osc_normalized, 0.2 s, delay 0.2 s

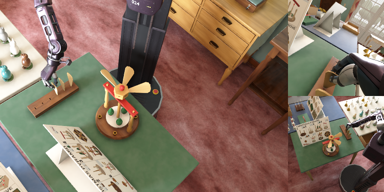R 480 -301 120, 10 25 -96, 86 -51 -4, 2, tips 13 32 105, 20 46 106, 5 46 106, -8 34 55, -17 33 50. Base. Camera 1077 161 1284, -51 -2 -86, -27 95 14

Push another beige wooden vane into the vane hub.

[0.114, 0.097, 0.149, 0.083, 0.046, -0.042, 1.00, 0.006, 0.039, -0.015, -0.003, -0.021, -0.009, 0.000, -0.013, -0.003, 0.000, 0.000, -0.012, -0.001, 0.000, -0.014, 0.000, 0.000, 0.000]
